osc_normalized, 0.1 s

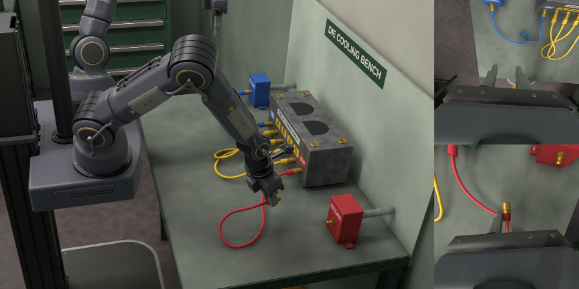R 500 -295 85, 33 10 -94, 28 -96 0, 18. L 484 298 347, 0 0 -100, 0 -100 0, 40. Base. Camera 42 -1366 1034, 22 80 -56, 97 -25 3

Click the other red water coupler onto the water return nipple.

[0.065, -0.125, 0.001, 0.004, 0.004, -0.111, 0.82, 0.000, 0.000, 0.000, 0.000, 0.000, 0.000, 0.28, 0.000, 0.000, 0.000]
